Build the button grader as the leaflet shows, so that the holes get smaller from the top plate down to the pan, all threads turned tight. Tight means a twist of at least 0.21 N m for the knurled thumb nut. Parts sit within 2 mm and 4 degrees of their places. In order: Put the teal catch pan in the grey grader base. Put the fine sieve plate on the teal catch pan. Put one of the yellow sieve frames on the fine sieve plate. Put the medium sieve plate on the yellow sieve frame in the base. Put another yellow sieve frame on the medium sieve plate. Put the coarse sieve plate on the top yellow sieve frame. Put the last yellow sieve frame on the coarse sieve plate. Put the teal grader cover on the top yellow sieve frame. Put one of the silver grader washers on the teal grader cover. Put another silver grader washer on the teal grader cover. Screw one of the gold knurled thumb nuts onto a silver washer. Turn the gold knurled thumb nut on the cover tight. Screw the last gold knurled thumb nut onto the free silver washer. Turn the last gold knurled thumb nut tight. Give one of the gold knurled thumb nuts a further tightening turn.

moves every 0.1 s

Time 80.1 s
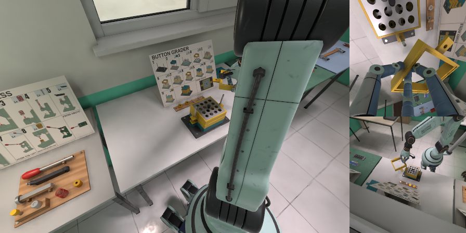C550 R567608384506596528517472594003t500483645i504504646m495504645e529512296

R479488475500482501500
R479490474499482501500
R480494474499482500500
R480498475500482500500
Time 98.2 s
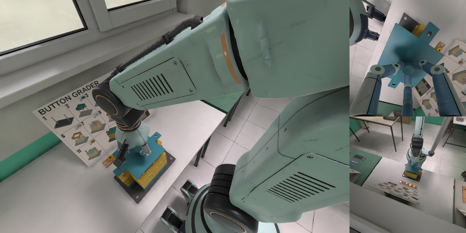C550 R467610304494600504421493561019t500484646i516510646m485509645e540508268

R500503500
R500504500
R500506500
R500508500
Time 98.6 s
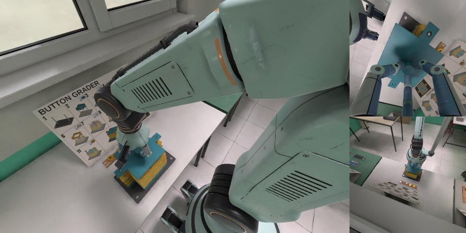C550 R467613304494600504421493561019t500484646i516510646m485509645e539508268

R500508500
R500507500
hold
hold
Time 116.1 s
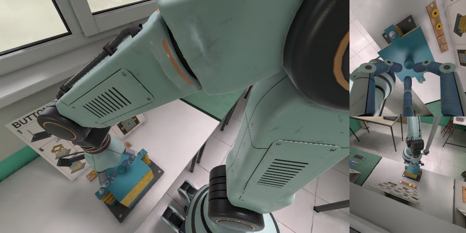C550 R454611288500600500514500599026t500479633i518510633m482511633e529508274

B499471500
B500475500
B500480500
B500485501
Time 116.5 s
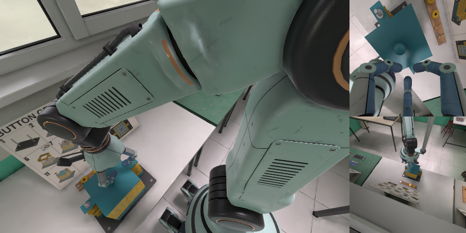C550 R454611288500600500514500599026t500479633i518510633m482511633e529508275

B500492501
hold
hold
hold
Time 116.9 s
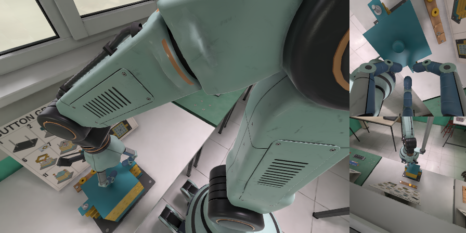C550 R454611288500600501514499599026t500479633i518510633m482511633e530508276

hold
hold
R507502507500487500500t500501500i499500500m501499500
R515504514500473500500
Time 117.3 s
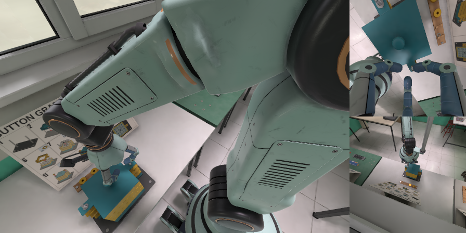C550 R456611290500600500500500600026t500479633i518510633m482511633e531508275

R524506523500466500500
R529508530500462500500
R532510535500459500500
R532513538501457500500
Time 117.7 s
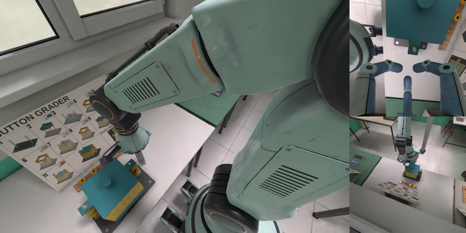C550 R469615304499600500444500583024t500480633i517510633m482510633e535508271

R529516541501456500500
R524519542501455499500
R513524541501451499500
R500527538501449500500
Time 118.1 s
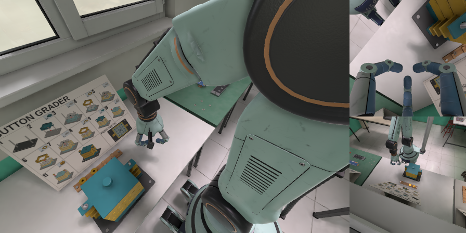C550 R477625322500600499403500525024t500480633i517510633m482510633e527508273

R481528528501449500500
R465528516502450500500
R455525504502452500500
R451520496501454500500
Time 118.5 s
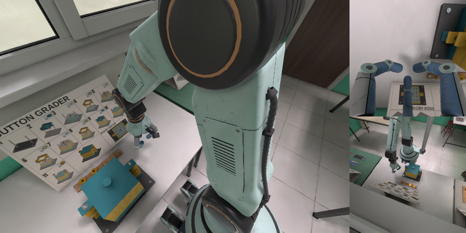C550 R461636327500600501412501452024t500480633i517510633m482510633e511513286

R449517491500455501500
R450516488500457501500
R452515486500458501500
R457514486500460501500
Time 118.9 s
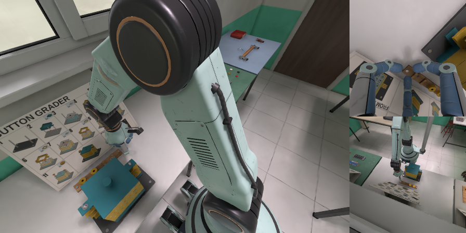C550 R440643322501600500459501409024t500480633i517510633m482510633e497520292

R470515490500467501500
R485515494500478501500
R494510497500489501500
hold
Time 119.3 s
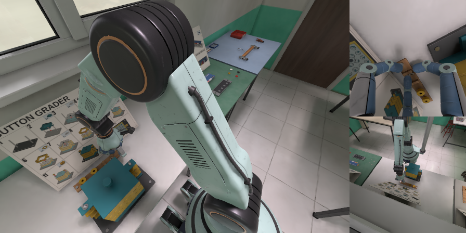C550 R434648319500600501487501401024t500480633i517510633m482510633e490524293

hold
hold
R492496500t500495500i504502500m496503500
R485494501
R479497502
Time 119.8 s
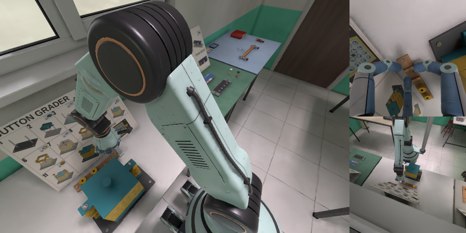C550 R431646320500600501486501401031t500476633i520512633m480512633e488525293

R475503502
R482511501
R492516500
R498515500
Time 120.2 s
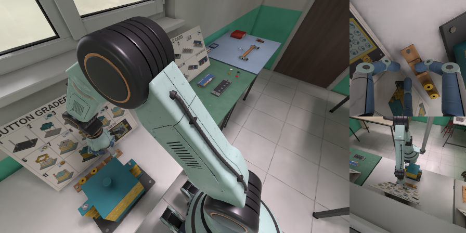C550 R423650320500600501486501401034t500475633i521512633m479513633e482529295

R500512500
R500508500
R500506500
R499503499
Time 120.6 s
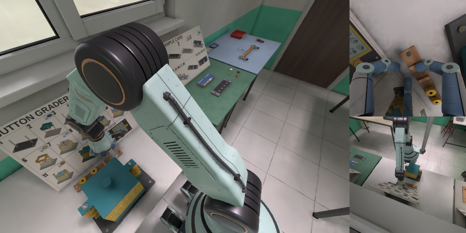C550 R423654320500600501486501401034t500475633i521512633m478513633e480531296

R498501498
R497500497
R497500496
R496501495
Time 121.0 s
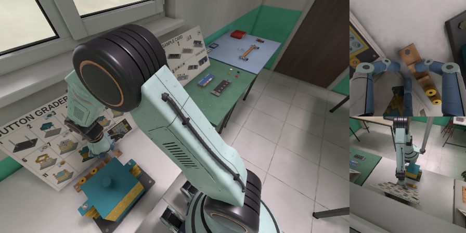C550 R422654319500600501486501401034t500475633i521512633m478513633e480531296

R496503495
R496504495
R497503496
R498497498
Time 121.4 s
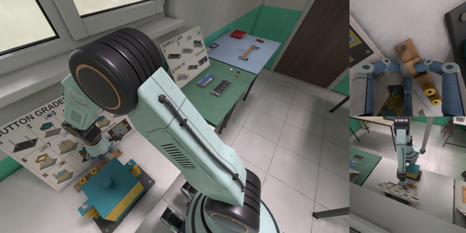C550 R420656317500600501486501401034t500475633i521512633m478513633e478532295

R499492499
R500488500
R500487500
R500492500
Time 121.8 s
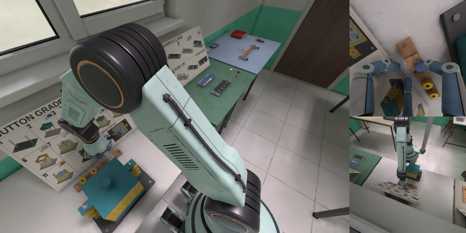C550 R420651316500600501486501401034t500475633i521512633m478513633e480530294

hold
R500500500
hold
R501500499500497500500
R504501497500484500500
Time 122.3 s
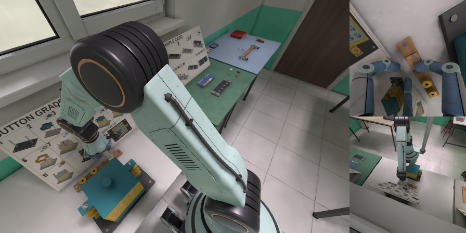C550 R420650316500600501488501401034t500475633i521512633m478513633e481530294

R507501495499470500500
R509501494499463500500
R509502494499463500500
R509502494499463500500
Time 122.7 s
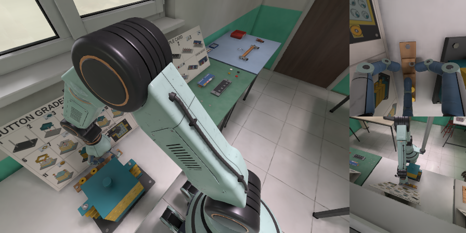C550 R424651314500600500538500407034t500475633i521512633m478513633e482529293

R508503494500463500500
R507506495500469500500
R506510496499477500500
R504512498499487499500
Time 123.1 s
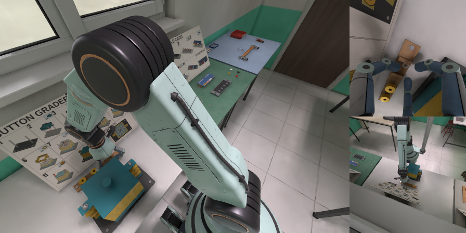C550 R427654312500600499576499435034t500475633i521512633m478513633e483528293

R501511500
R499506500
Rt500506500i496498500m504497500
hold
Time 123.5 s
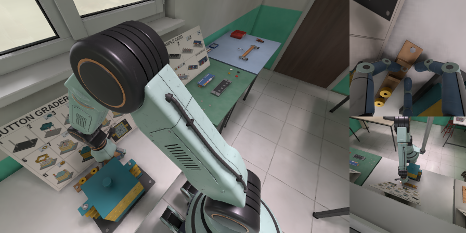C550 R427657312501600499578498438032t500476632i521512633m479512633e481530293

Ri496498500m504497500
Rt500503500i496497500m505497500
Rt500503500i496497500m505498500
Rt500503500i496497500m505498500
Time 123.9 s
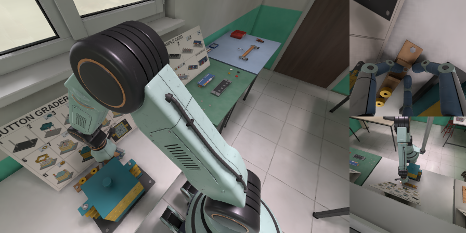C550 R427657312501600499578498438020t500482632i516509633m485509633e481530293

Rt500503500i495498500m505497500
Rt500504500i495498500m504497500
Rt500504500i495498500m500499499
Rt500504500i496497500
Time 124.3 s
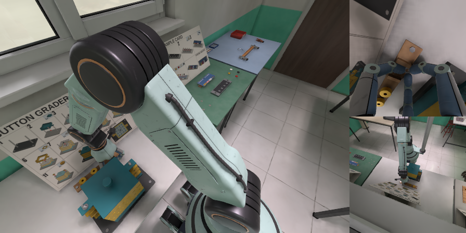C550 R427657311501600499578498438010t500486632i510506633m488508634e481530293

Rt500504500i496497500
Rt500500499i498498498m504497498
Rt500502498i496497496m508496496
hold
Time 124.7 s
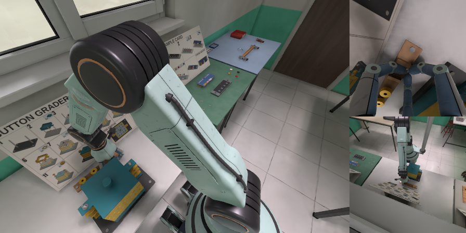C550 R427657311501600499578498438010t500487632i509506633m488507633e481530293

Rm507497497
Rm506497497
R499501500
hold
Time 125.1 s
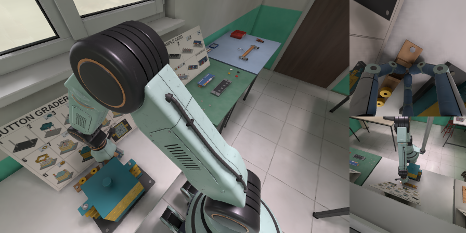C550 R427657311501600499578498438010t500487632i510506633m488507633e481530293

hold
hold
R500501499
hold
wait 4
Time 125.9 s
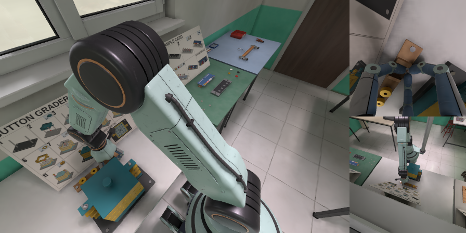C550 R427657311501600499578498438010t500487633i510505633m488507633e481530293

R500495500
R500488500
R500480500
R501473499
